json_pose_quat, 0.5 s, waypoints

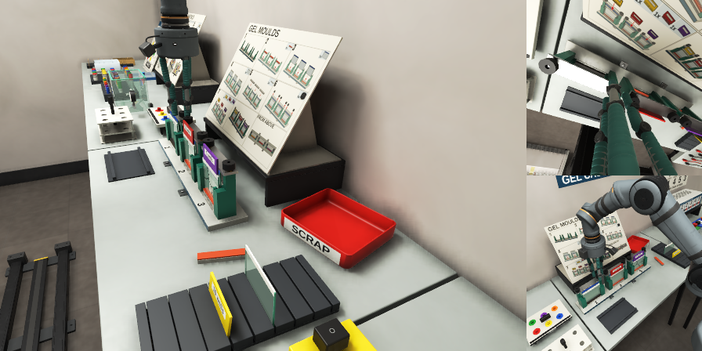R 604 194 138, 0 0 -100, 94 -34 0, 30. Base. Camera 410 -656 399, 40 79 -47, 90 -44 2
{"arm": {"position": [0.604, 0.194, 0.138], "rotation": [0.001, -0.818, -0.576, 0.000], "gripper": 0.030}, "base": [0.000, 0.000, 0.000]}

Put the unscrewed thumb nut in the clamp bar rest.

{"arm": {"position": [0.604, 0.195, 0.138], "rotation": [0.001, -1.000, -0.015, 0.000]}}
